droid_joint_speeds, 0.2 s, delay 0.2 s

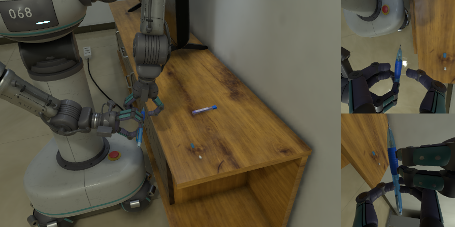R joints 79 -14 39 74 -63 40 -12, 304 198 109, 24 95 -21, 11 18 98, 3, tips 0 -9 84, 8 5 85, -8 5 85. L joints 127 22 3 117 -21 -18 -100, 267 202 113, -10 -19 -98, 25 95 -21, 22, tips 0 17 84, 8 -16 85, -8 -16 85. Torso joints 30. Camera 809 145 493, -80 18 -58, 26 96 -6

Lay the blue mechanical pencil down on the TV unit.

[0.00, 0.00, 0.00, 0.00, 0.00, 0.00, 0.00, 1.00, 0.000, 0.000, 0.000, 0.000, 0.000, 0.000, 0.000, 0.000, 0.000, 0.00, 0.00, 0.00, -0.01, 0.00, 0.00, 0.00, 0.79, 0.000, -0.016, -0.001, 0.000, 0.012, 0.002, 0.000, 0.013, 0.000, 0.000]
